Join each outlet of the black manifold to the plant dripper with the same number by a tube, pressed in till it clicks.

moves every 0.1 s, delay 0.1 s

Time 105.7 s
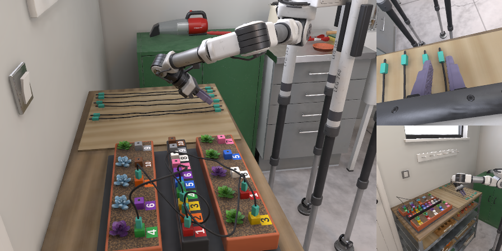C529 R515638548576564510512500401024e540564496

R514518501
R516521502
R513517502
R509511500
hold
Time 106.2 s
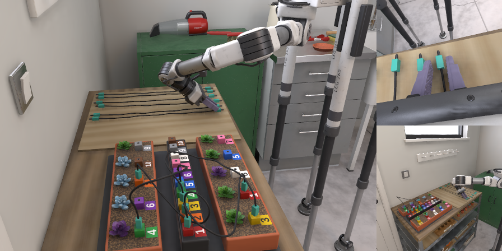C529 R522646549576564510512500401024e543569494

hold
hold
R500500500500500500476
hold
hold
hold
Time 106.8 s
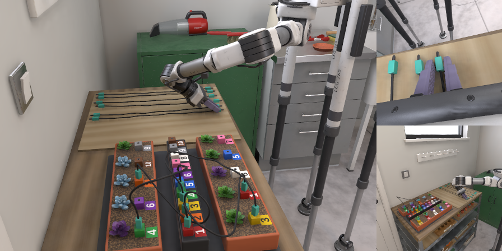C529 R523647549576564510513500401011e543569493

hold
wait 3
R500494499499499502500
R499486497497498505500
R499475491494496509500e518468494
R499468483493495513500e529458492
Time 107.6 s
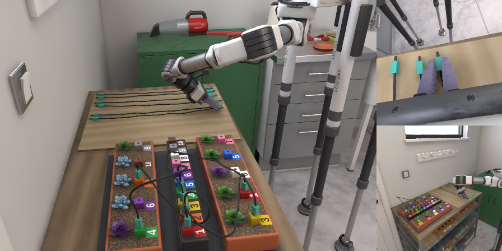C529 R522643548572568509515498401011e545566493

R499465475492494515500
R500466469491493515500
R500468464491493515500e549476489
R500469462491493516500e552485489
R500470461491493516500e552496489
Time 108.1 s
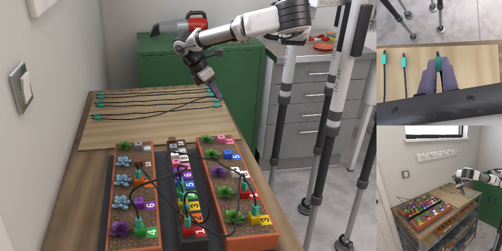C529 R522626533550587505528489405011e565547488

R500470460490494516500e548494494
R500472459490494515500
R500472458491494515500e546494499
R500474457491493516500e545506498
R500477455491493516500
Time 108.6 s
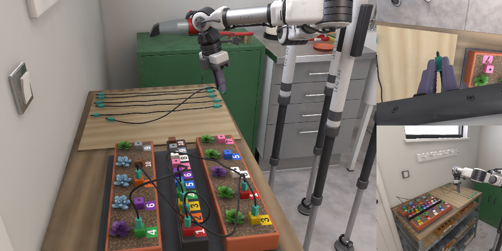C529 R521609509519598492545484412011e596544485

R500481453490493516500
R501483452490493516500
R501488450491493516500
R501492449491494516500
R501498448490494516500
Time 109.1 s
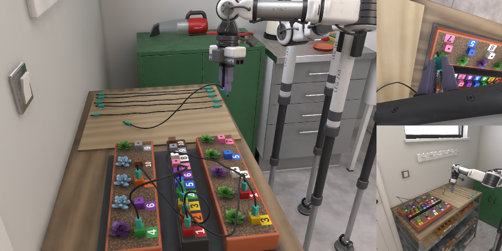C529 R521601483492597477560486421011e616547487

R501503449490493516500
R501511452490493516500
R500519455490494517500
R500528462490494516500
R500535470491494515500
